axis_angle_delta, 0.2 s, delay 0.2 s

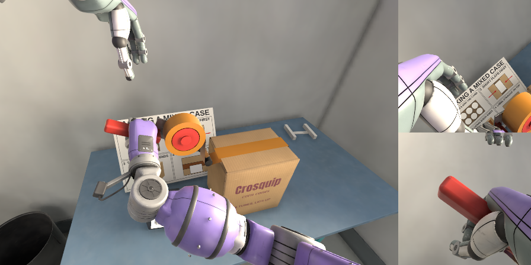R 578 51 372, 87 27 -42, 49 -33 81, 0, tips 23 37 124, 21 37 94, 6 36 69, -9 37 69. L 527 3 562, 0 -9 -100, -96 27 -2, 68, tips 15 -5 125, 21 -88 126, 4 -88 125, -12 -89 122. Base. Head -15 38. Camera 137 -22 681, 76 -20 -62, -26 -97 0

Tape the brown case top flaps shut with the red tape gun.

right position: -0.1 1.6 -4.7; rotation: -1.00 0.06 -0.01 11.9; thumb: 0.1 1.6 -0.5; index: 0.0 -0.7 -0.6; middle: 0.0 0.0 -0.2; ring: 0.0 0.3 -0.3
left position: 0.0 0.0 0.0; gripper: 6.8; thumb: 0.0 0.0 0.0; index: 0.0 0.1 0.0; middle: 0.0 0.0 0.0; ring: 0.0 -0.1 0.0
base: 0.0 0.0 0.0
